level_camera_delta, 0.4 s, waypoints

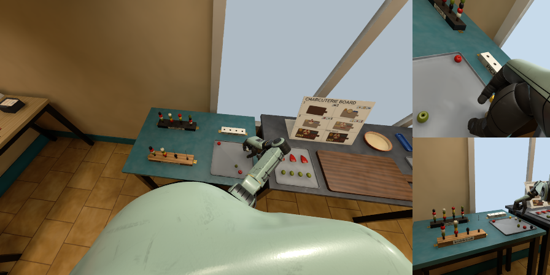R 265 843 457, -14 99 -6, -39 0 92, 18, tips 20 30 149, 20 82 150, 8 52 89, -13 49 80. Base. Camera 927, 0 83 56, 100 0 0

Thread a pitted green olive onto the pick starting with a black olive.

R524533501500500499501t500500500i500500500m500500500r500500500 B500500500
